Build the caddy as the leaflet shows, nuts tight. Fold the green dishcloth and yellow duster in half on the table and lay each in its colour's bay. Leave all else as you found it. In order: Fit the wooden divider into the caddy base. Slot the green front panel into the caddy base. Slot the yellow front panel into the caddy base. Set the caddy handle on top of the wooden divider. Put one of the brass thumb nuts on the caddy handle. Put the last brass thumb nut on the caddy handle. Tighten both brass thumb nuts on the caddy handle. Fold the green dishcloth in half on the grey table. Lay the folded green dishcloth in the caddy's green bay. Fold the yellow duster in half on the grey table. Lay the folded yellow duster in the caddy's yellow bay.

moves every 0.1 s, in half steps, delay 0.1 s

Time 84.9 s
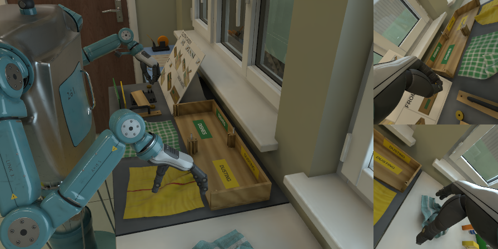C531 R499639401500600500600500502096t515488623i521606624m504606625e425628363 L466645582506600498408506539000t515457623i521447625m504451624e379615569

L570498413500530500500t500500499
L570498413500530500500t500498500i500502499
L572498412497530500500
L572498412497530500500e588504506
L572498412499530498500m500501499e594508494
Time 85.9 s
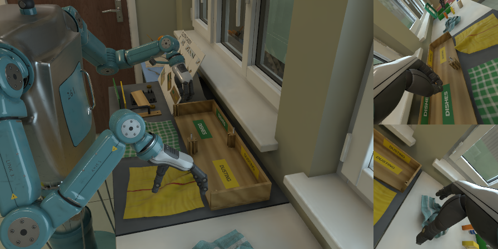C531 R499639401500600500600500502096t515488623i521606624m504606625e425628363 L504644535504600495444506582000t515458624i521447625m504450624e424616570

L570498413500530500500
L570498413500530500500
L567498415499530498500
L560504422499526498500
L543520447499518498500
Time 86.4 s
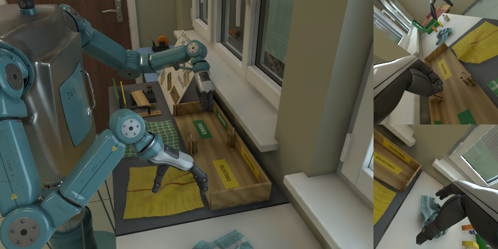C531 R499639401500600500600500502096t515488623i521606624m504606625e425628363 L522644512502600494469507595000t515458624i521447625m504450624e450614554

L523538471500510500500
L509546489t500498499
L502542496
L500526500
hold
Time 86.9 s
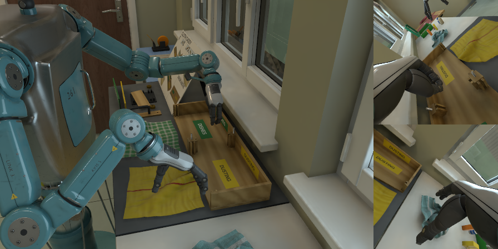C531 R499639401500600500600500502096t515488623i521606624m504606625e425628363 L528652504501600493478507597000t515458624i521447625m504450624e457612545

hold
hold
L493486510499496498500t501500500i500501500m500498501
L481476526500492500500t500509501i500492501m500489502
L463482551500484500500t500519501i500485501m500481501
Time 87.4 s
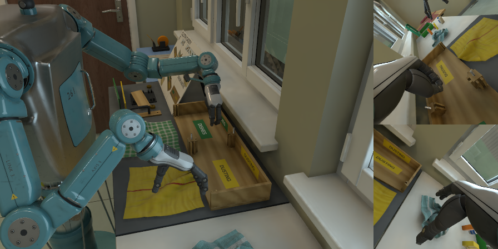C531 R499639401500600500600500502096t515488623i521606624m504606625e425628363 L528652506502600493476507597000t515458624i521447625m504449625e456613546

L446494573500476500500t500521500i500480500m500479500
L437502587500470500500
L435504591500468500500
L434504589500470500500t500503500
L434504589500470500500e402500553
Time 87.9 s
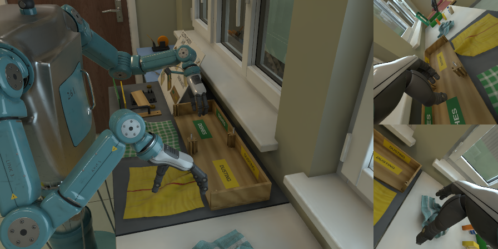C531 R499639401500600500600500502096t515488623i521606624m504606625e425628363 L513651526504600494453507588039t515480624i521426625m504426625e437617562

L434504589500470500500e402496545
L433504592501470502500e403488540
L433504592500468503500
L434504589498468501500
L434504589500470500500
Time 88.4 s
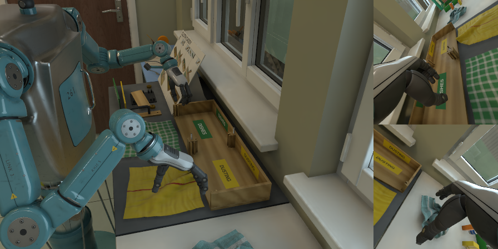C531 R499639401500600500600500502096t515488623i521606624m504606625e425628363 L495651550505600495430507571040t515481624i521426625m504426625e410615574

L434504589501470502500
L435504591501470502500
L435506591501468502500e428498485
L432506591501468502500e435502478
L432504591501470502500
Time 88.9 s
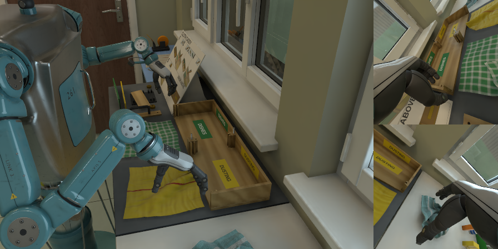C531 R499639401500600500600500502096t515488623i521606624m504606625e425628363 L478652574507600496413507549040t515481624i521426625m504426625e388612574

L434504589501470502500
L435504591501468502500
L435504591500468500500
L434504589500470500500
L434504589501470502500
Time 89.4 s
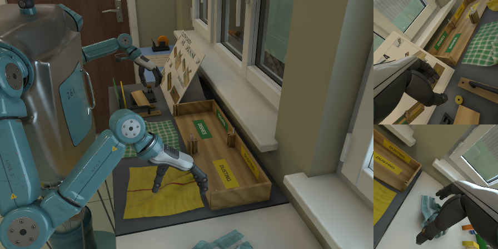C531 R499639401500600500600500502096t515488623i521606624m504606625e425628363 L460653598507600498403508523040t515481624i521426625m504426625e375612569

L435504588501468502500
L439504586503470500500
L442504581503472500500
L452504564500478500500
L467502546500484500500
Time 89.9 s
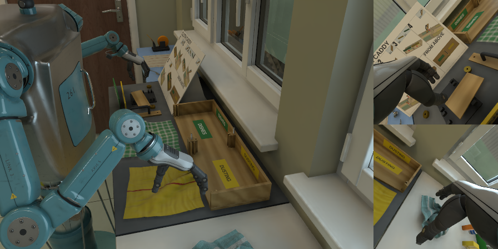C531 R499639401500600500600500502096t515488623i521606624m504606625e425628363 L443654620507600500400507496040t515481624i521426625m504426625e371610568

L483500524
hold
hold
hold
L503508493504494502500t500505500i500495500m500494500
L503514488507488503500t500511500i500489500m500489500
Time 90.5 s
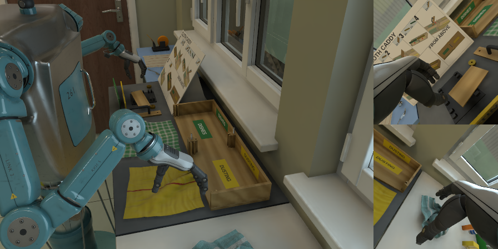C531 R499639401500600500600500502096t515488623i521606624m504606625e425628363 L440654625507600501401507491040t515481624i521426625m504426625e370609568

L504518482511484502500t500514500i500487500m500486500
L506522481511480502500t500510500
L508524480512480503500
L506524478512480503500
L506522478512480503500i500499500
